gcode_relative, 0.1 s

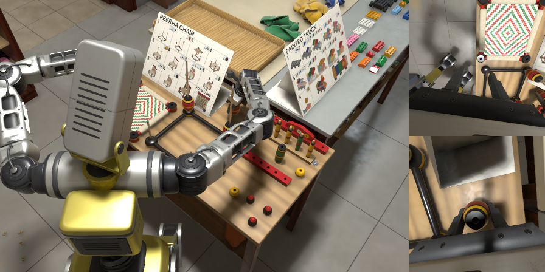R 577 -387 765, 17 19 -97, 76 -66 0, 50. L 441 51 946, 0 0 -100, 59 -81 0, 54. Base. Camera -477 -252 1899, 62 -1 -78, -1 -100 0

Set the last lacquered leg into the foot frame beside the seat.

T1 G91 G1 X0.3 Y-0.6 Z23.1 A-0.1 B0.0 C1.3 S41.2
